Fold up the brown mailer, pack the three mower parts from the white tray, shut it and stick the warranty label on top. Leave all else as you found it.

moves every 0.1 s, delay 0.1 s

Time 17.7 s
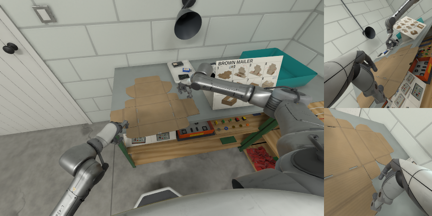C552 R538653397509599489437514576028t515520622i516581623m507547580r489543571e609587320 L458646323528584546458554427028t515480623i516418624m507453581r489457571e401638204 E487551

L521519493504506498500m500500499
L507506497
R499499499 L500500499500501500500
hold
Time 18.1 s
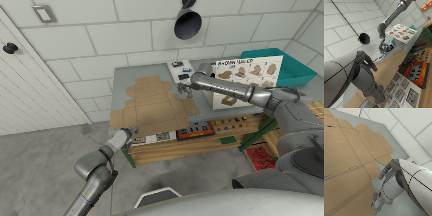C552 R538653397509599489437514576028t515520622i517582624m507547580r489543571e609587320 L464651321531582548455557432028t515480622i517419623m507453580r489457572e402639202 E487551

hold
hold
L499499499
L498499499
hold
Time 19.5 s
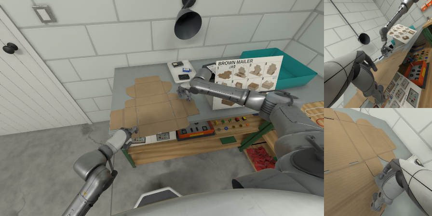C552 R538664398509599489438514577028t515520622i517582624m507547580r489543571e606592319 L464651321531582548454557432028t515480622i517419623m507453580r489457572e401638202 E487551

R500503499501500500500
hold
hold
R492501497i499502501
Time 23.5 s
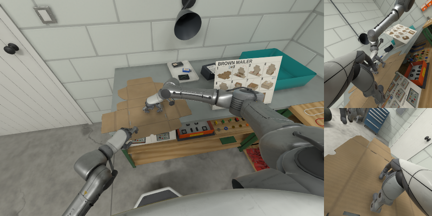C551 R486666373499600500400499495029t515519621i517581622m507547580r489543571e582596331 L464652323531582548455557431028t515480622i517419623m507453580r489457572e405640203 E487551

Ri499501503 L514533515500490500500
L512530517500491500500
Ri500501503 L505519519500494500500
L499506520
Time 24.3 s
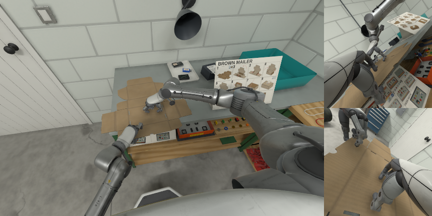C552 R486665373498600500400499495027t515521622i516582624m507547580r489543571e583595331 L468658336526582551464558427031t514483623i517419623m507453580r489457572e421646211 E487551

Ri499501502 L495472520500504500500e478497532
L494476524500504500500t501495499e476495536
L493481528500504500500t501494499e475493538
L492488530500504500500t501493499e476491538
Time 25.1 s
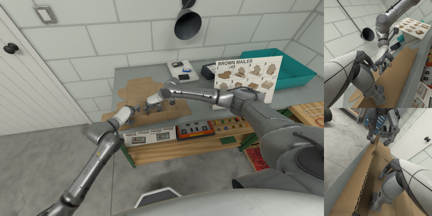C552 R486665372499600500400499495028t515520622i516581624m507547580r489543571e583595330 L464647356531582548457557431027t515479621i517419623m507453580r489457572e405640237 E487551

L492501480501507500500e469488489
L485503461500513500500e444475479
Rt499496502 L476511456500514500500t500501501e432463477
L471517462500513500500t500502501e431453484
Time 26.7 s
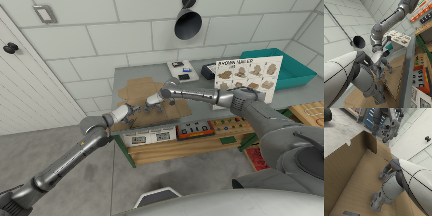C552 R486665372499600500400499495028t515520622i516582623m507547580r489543571e583595330 L468647350542582539441558444028t515481622i517419623m507453580r489457572e385629243 E487551

Rt499495503i499503503 L514509486e514512487
L502501497e503502497
L485488510e485488510
L470478518500501500500e469474518
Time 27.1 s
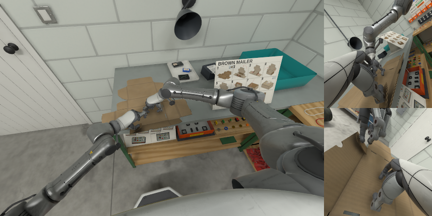C552 R486665373499600500400499495028t515520622i516581624m507547580r489543571e583595330 L472649346542582539441558444027t515479622i517419623m507453580r489457572e386630241 E487551

Rt499494502 L458478518499501501500t500501500e458462518
L453485515498502502500e453453517
L458499522497505504500e456442531
L464512532495507507500e466435548
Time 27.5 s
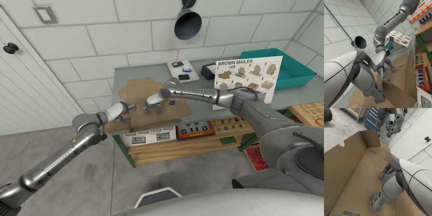C552 R486665373499600500400499495028t515520622i516581624m507547580r489543571e583595330 L454642353541583537438556445028t515480622i517419623m507453580r489457572e368610251 E487551

L466519540494507508500e482439555
Ri499504502 L466520541494507509500e500461550
L469518540494508509500
L471519539493509508500
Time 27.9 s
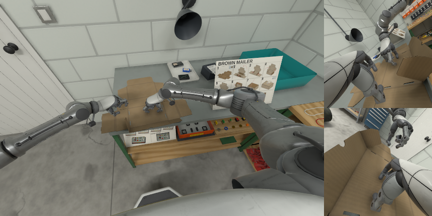C552 R486665372499600500400499495028t515520622i516581624m507547580r489543571e583595330 L437651372534591525425542449028t515480622i517419623m507453580r489457572e367594271 E487551

L471520539493509508500
L473519536494508508500
Rt499494502i499505501 L484512522496504506500
L495504508
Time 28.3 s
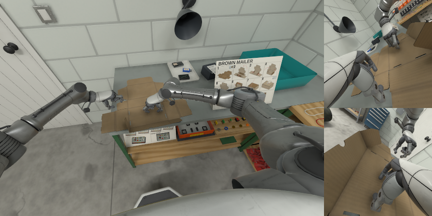C552 R486665372499600500400499495028t515520622i517581623m507547580r489543571e583595329 L427659385528595514416531455028t515480622i517419623m507453580r489457572e380594287 E487551

Ri499505502 L499501500500500502500
L500500499
hold
hold
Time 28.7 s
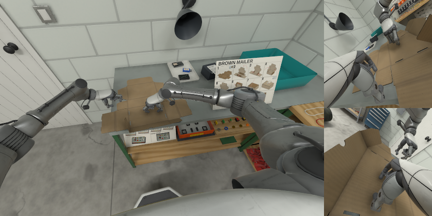C552 R486665372499600500400499495028t515520622i516582623m507547580r489543571e583595330 L427659385526595514416530455028t515480622i517419623m507453580r489457572e380593287 E487551

hold
L501501500
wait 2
Rt498493503i499504503
L501500500
hold
Ri499505503 L502503501
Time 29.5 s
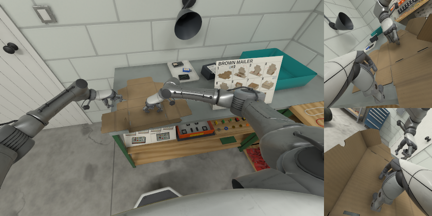C552 R486665372499600500400499495028t515520622i516581623m507547580r489543571e583595330 L427659386526595514416530455028t515480622i517419623m507453580r489457572e381594287 E487551

L504509502
L506512502
L508510502
L510505502
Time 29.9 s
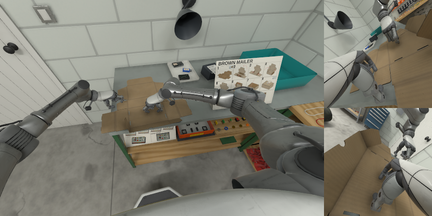C552 R486665372499600500400499495028t515520622i516581623m507547580r489543571e583595330 L429663386526595514416530455028t515480622i517419623m507453580r489457572e384596289 E487551

Rt498492503 L511502502500500501500
L508501502
hold
Ri499506502
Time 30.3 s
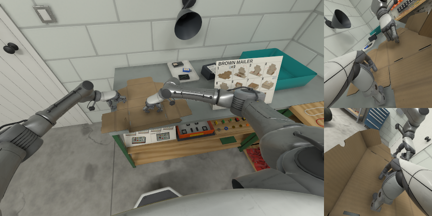C552 R486665372499600500400499495028t515520622i516581624m507547580r489543571e583595330 L432663387525596514415529455031t514483622i517419623m507453580r489457572e385596290 E487551

Lt501496500
hold
L503498500t501495500
Ri499507502 L503492500e497494501
L503486501t501493500
L505482501
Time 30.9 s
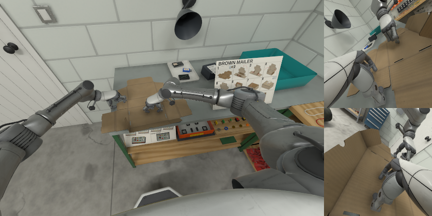C552 R486665372499600500400499495028t515520622i516581623m507547580r489543571e583595330 L432661387525596514415529455031t514484623i517419623m507453580r489457572e383594290 E487551

L508482502t501492499
L512480503
Rt498492502 L516480504t502491499
L520482505t502490499
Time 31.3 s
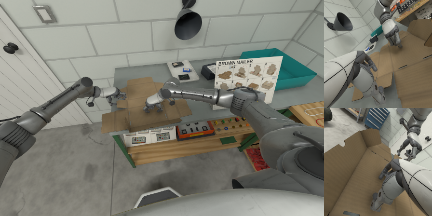C552 R487665372500600500400500495028t515520622i516581623m507547580r489543571e584595330 L434653388525596514415529455031t514483622i517419623m507453580r489457572e381590290 E487551

L523485505
Ri499507502 L526489506t502490500
L527495506e510497510
Rt498491502 L527499506t500498501
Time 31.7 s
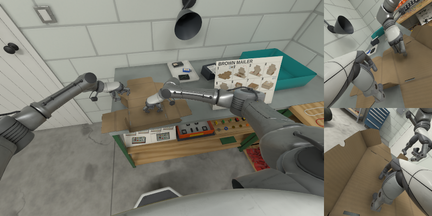C552 R486665372499600500400499495028t515520622i516582623m507547580r489543571e583595330 L444647390525596514415529455020t516472620i517419623m507453580r489457572e383587294 E487551

L525504506t500502502
L524509506t499504502
L523516505t499507502
L521522505t498509502
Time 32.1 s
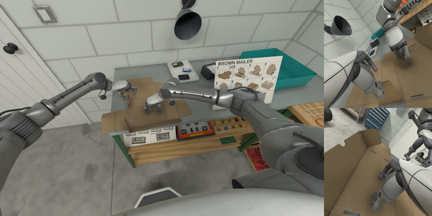C552 R486665372499600500400499495028t515520622i516582623m507547580r489543571e583595330 L454650392525596513415529455023t515475622i517419623m507453580r489457572e390590297 E487551

Ri499507503 L520524505t499506501
L518526504t499504500
Rt498490503 L513522503t500503500
L506511501
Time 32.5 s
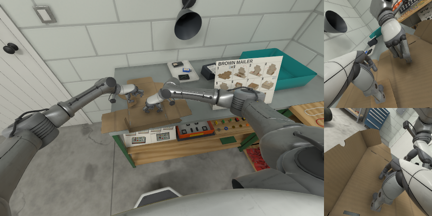C552 R486665372499600500400499495028t515520622i516582623m507547580r489543571e583595330 L461659394526596513416529455029t514481623i517419623m507453580r489457572e399595299 E487551

R506500498500500501500 L496492499e494494500
R511479498500501506500 L484473496e477484496
R517461498500503510500t499496501i500502501 L473463492
R524453496500505513500t501511498i501490498m500500499r500500499 L464466487t500499500
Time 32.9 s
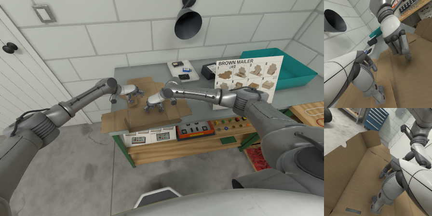C552 R490657370492600500400492497040t513512625i516588626m507547580r489543571e592592326 L456652392525596514416529455030t514482623i517419623m507453580r489457572e390590296 E487551

R533461492500506514500t502520496i503482495m500500496r500500497 L469472483499497502500
R542475491500507515500t502524494i503478493r500500497 L485477478496492505500
R548485491500509516500t500497499i500504500m500500502r500500501 L502482475494489507500t500499500
R550490490501509517500m500500502r500500503e548497459 L515486474493487508500
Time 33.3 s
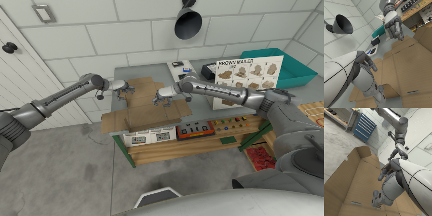C552 R503645369473596503404473505008t517533620i519568620m507547577r489543568e614590314 L448643385519597512418523447029t514481623i517419623m507453580r489457572e377581290 E487551

R548494485501509516500m500500502 L523494474493486508500
R545500478501510515500i499504500m500500501 L528503475494486507500
R538508468501510514500 L530516477494487506500
R529515460502510513500 L531527481495488505500
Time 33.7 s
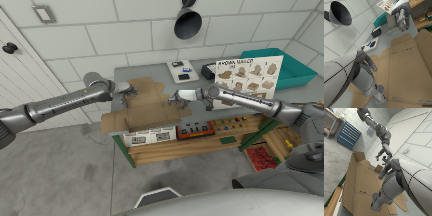C552 R523644359451586511416450519028t515520622i516582623m507547580r489543572e630591292 L458643373505600504430506429028t515481623i517419623m507453580r489457572e377584290 E487551

R519515465502508509500 L530533484496490503500
R509508482 L525535486497491503500
L517533490498494502500
R498500499 L507529495
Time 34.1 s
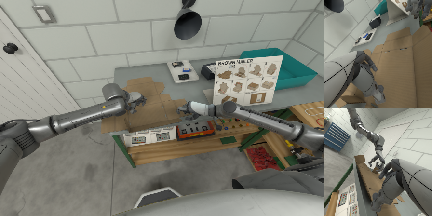C552 R528648351445582517422443524028t515520622i516582623m507547580r489543572e634595280 L468656368500600500439500421028t515481623i517419623m507453580r489457572e387598290 E487551

L501525498
L499524498501500500500
L500518498
L499513498
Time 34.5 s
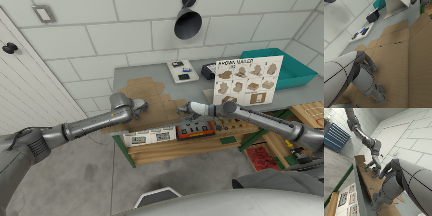C552 R528648351445582517422443524028t515520622i516582623m507547580r489543572e635595280 L469665368500600501440500420029t514482621i517419622m507453580r489457572e390602289 E487551

Lt500498501
Lt500498502i499498502
Lt500497502i499498503
Li499497503
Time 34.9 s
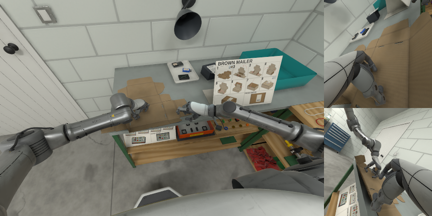C552 R528648352445582517422443524028t515520622i516582623m507547580r489543572e634595281 L469665369500600501440501420030t514482621i517420622m507453580r489457572e390602289 E487551

Lt500496503
R498500501 Li499496504
Lt500495503
hold
Lt501495503i499495503
hold
R497502499 Lt501494503i499494503
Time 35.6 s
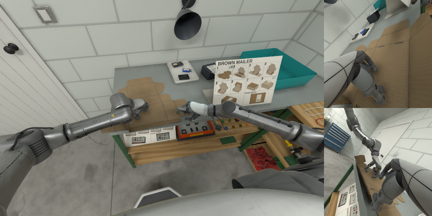C552 R528648352445582517422443524028t515520622i516582623m507547580r489543572e634596281 L469665369500600500440501420029t514482622i517420623m507453580r489457572e390602290 E487551

R483513495500500501500e492507508
R469522494e486512515 Lt501494502i499494503
R471511505
R478494519 Li499494502
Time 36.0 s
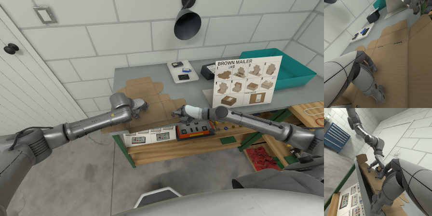C551 R519653351445582517422442524032t514516621i516582623m507547580r489543572e630598287 L468665370500600501440500420028t515480623i516419624m507453580r489457572e389602290 E487551

R480486527t501505501
R482482526
R478484521
R472487515
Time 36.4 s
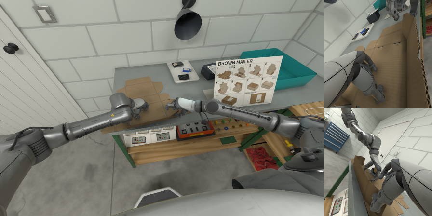C552 R510647362445582516422442524030t514519623i516582623m507547580r489543572e624596298 L469665369500600501440500420028t515480622i516418623m507453580r489457572e390602290 E487551

R468492502
R467496490
R471502480t501504499
R476508475 Lt500497501
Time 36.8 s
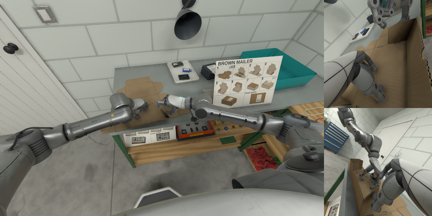C552 R496646358445582516422443524028t515521622i516582623m507547580r489543572e617606298 L469665369500600501440501420028t515479622i516418623m507453580r489457572e390602289 E487551

R482513472
R489515473t500501500
R495511482 Li499496503
R500502496t500500501
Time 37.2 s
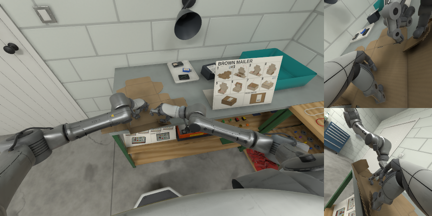C552 R492650349445582517422442524026t515522622i516582623m507547580r489543572e612618288 L469665369500600501440501420028t515479622i516417623m507453580r489457572e390602289 E487551

R509488515t500499500
R519476529t500498500 Lt500498502i499497503
R528476536500499499500
R533484538500498498500e522428544
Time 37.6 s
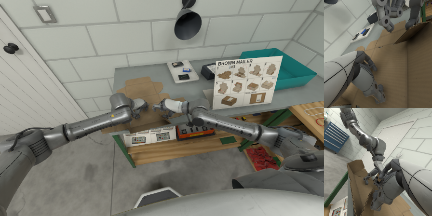C552 R501642361445582516421443523028t515521622i516582623m507547580r489543572e618604298 L469665369501600501440501420028t515479622i516418624m507453580r489457572e390602289 E487551

R527497541499497495500t500499500e506448537 Lt500499501
R517507542498495493500e488484525
R510513542498493492500e476507521
R508517545498492491500e468509525 Li499497502
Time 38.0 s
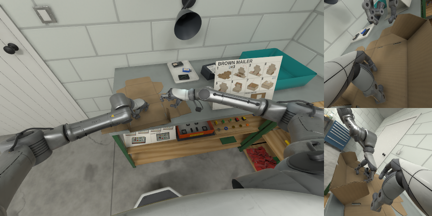C552 R508645376451586512416450518028t515520622i516582623m507547580r489543572e616593310 L469665369501600501440502420028t515480622i516418624m507453580r489457572e390603289 E487551

R508520549498492490500e460506530 Lt500499502
R508521551499492489500e454501533 Li500497502
R509521549499492489500
R509520549499492489500
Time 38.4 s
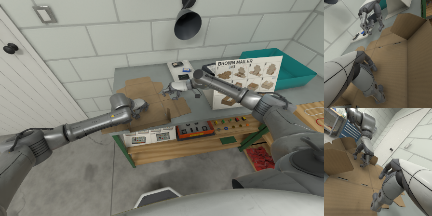C552 R512654397462593504408462508029t515520622i516582623m507547580r489543572e597595324 L469665369501600501440501420028t515480622i516418623m507453580r489457572e390603289 E487551

R507516539499494491500
R503509519500497494500
hold
hold
